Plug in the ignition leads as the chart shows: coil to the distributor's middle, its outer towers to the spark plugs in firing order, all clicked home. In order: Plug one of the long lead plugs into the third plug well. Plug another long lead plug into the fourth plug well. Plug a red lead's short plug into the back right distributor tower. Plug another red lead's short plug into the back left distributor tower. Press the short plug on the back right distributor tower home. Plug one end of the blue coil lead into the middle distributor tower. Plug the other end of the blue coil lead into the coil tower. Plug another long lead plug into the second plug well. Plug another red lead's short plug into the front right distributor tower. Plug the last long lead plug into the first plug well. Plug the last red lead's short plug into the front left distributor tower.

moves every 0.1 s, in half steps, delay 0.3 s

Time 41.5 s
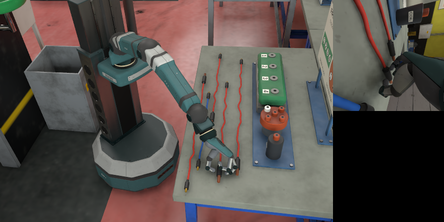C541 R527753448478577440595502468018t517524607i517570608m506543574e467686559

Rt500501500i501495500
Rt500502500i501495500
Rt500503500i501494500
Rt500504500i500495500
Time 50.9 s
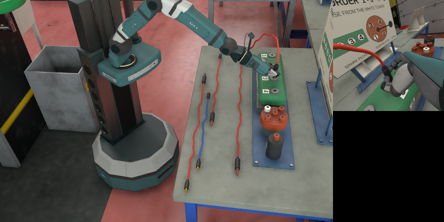C541 R600720555581553525526507404006t518532607i518560609m507545562e478653603

R499514504
R500520503
R500526503
R499530502
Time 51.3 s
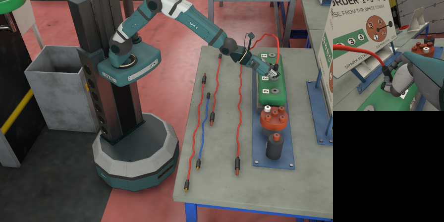C541 R600721555581553525526507404006t518532607i518560609m507545562e478653603

R499528502
R499534502
R500538503
R500528503
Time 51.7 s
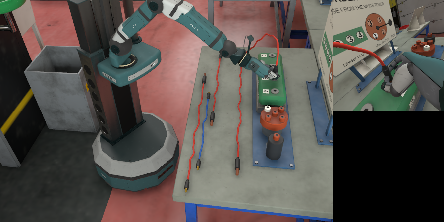C541 R600724555581553525526506404006t518532607i519560609m507545562e479654602

hold
R500522503
hold
hold
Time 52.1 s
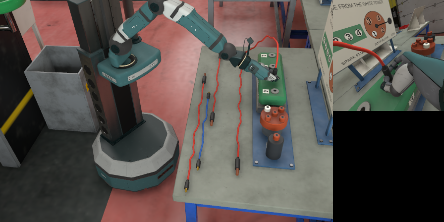C541 R600726555581553525526506404006t518532607i519560609m507545562e480655602

hold
R500514503
R500506503
R502498501
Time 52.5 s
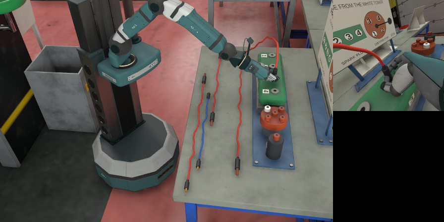C541 R600726555581553525526506404006t519532607i519560608m507545562e480655602

R502494501
R502492501
hold
hold
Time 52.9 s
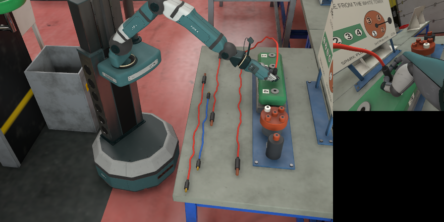C541 R600726555581553525526507404006t518532607i519560609m507545562e480654602

hold
Rt501511495i502487492
Rt501500500i500499500
Rt500498500i500502500
Rt500495500i500504500
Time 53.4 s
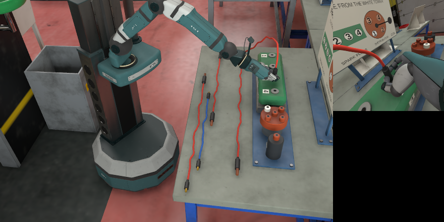C541 R600726555581553525526507404006t517532607i518560609m507545562e480654602

Rt500492500i500509498m500499503
Rt500491500i499508498m500499506
Rt500498500i499505499
Rt501501499m500500506
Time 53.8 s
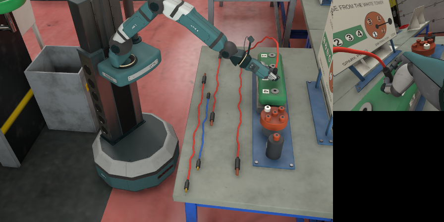C541 R601725555581553525526507404013t516527607i518564609m507545563e480654602

R487498498t501503499i500499500m500500506
R467490490500504500500m500499505
R455482486500506500500
R454480485
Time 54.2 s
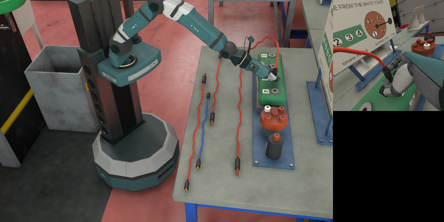C541 R600725555581553525526507404018t517524607i517569608m507544570e480654602

R464488491502504501500m500500501
R482494497
R497498498500500500500
hold
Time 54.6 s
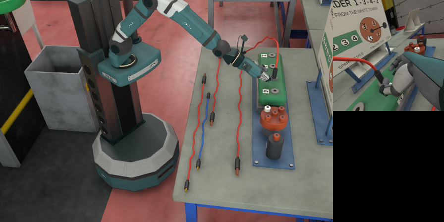C541 R592721553582553523522507403016t517525606i517568608m507543574e474649603

hold
R490502497494496505500
R480502493487494510500
R471504488481490516500
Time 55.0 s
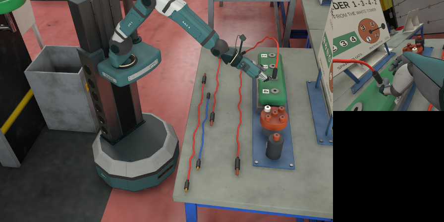C541 R591721552582553522522507403016t517525606i517568608m506543574e473648603

R465504484473488520500
R460504483472486521500
R459506484472484521500t500499500i500501500
R460506483472484524500
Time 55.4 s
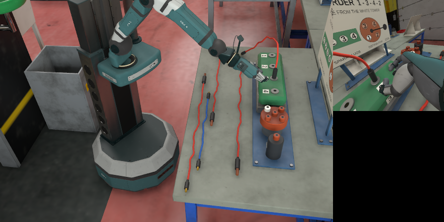C541 R585722550574564519528496404016t517525606i517568608m506543574e470646603

R460506483472484524500
R462506484473484522500
R461506486475484524500
R459508484475484524500
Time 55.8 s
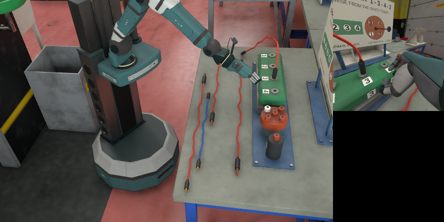C541 R577724547562577513539484409017t517525606i517569608m506543574e467644603

R459506484475482524500
R460506483475482524500
R460508483475482524500
R459508484475482524500
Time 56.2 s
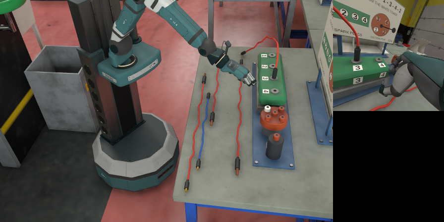C541 R568726543548588504553475419017t517524606i517569608m506543574e463642604

R459508484476482525500
R460508483476480525500
R462510484476480525500t500499500i500501500
R459508484478480523500
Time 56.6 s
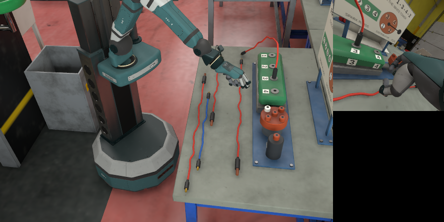C541 R559728539532594492567471432017t517524606i517569608m506543574e459641604

R459508484478480523500
R459510484479480524500
R459510484478480526500
R458510483478478526500
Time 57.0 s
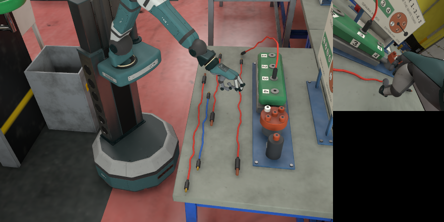C541 R550730536518596479581474448018t517524606i517570608m506543574e457639604

R458508483479478524500
R458510483479480524500
R458512483479478524500t500499500i500501500
R457516480481480526500
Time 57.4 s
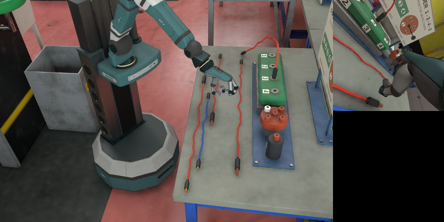C541 R540732531503593463593484467018t517524606i517570608m506543574e454638604

R460520477483482522500
R469528474488488516500
R481534476494496508500
R492524484
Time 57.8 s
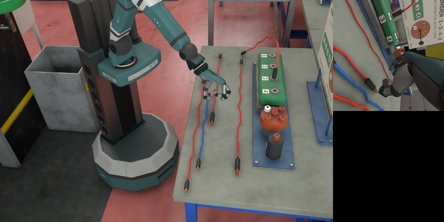C541 R532734528495588452598495481019t517523606i517571608m506543574e452638604

hold
R498500499
hold
R501504498i500499500
